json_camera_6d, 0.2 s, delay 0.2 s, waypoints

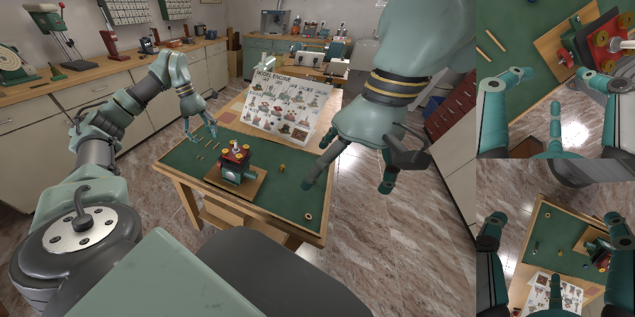R 201 23 323, 0 72 70, -84 -38 39, 142, tips 0 -82 147, 71 41 147, -71 41 147. L -120 -93 604, 31 79 53, 82 6 -57, 69, tips 0 42 147, 37 -22 146, -36 -21 146. Base. Head 33 44. Camera 535, 0 -71 -70
{"right": {"position": [0.201, 0.023, 0.323], "rotation": [-0.548, 0.584, -0.599, -0.836, -0.383, 0.392], "gripper": 0.142, "thumb": [0.000, -0.082, 0.147], "index": [0.071, 0.041, 0.147], "middle": [-0.071, 0.041, 0.147]}, "left": {"position": [-0.120, -0.093, 0.604], "rotation": [0.479, -0.612, 0.629, 0.822, 0.060, -0.567], "gripper": 0.069, "thumb": [0.000, 0.042, 0.147], "index": [0.037, -0.022, 0.146], "middle": [-0.036, -0.021, 0.146]}, "base": [0.000, 0.000, 0.000], "head": [0.578, 0.773]}

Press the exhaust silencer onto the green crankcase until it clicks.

{"right": {"position": [0.201, 0.022, 0.323], "rotation": [-0.548, 0.585, -0.598, -0.837, -0.384, 0.391], "gripper": 0.142, "thumb": [0.000, -0.082, 0.147], "index": [0.071, 0.041, 0.147], "middle": [-0.071, 0.041, 0.147]}, "left": {"position": [-0.107, -0.132, 0.570], "rotation": [0.478, -0.618, 0.624, 0.878, 0.333, -0.344], "gripper": 0.069, "thumb": [0.000, 0.042, 0.147], "index": [0.037, -0.022, 0.146], "middle": [-0.036, -0.021, 0.146]}, "base": [0.000, 0.000, 0.000], "head": [0.589, 0.774]}
